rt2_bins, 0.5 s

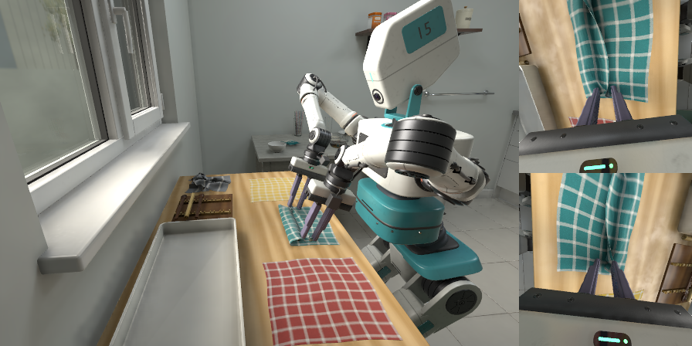R 362 -100 25, 34 9 -94, 94 1 34, 26. L 358 101 24, 35 -8 -93, -94 -1 -35, 26. Base. Camera 561 803 485, -7 -94 -34, -100 8 -1

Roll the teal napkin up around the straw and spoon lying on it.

0 127 128 139 128 135 128 197 126 129 139 128 136 128 197 128 128 128
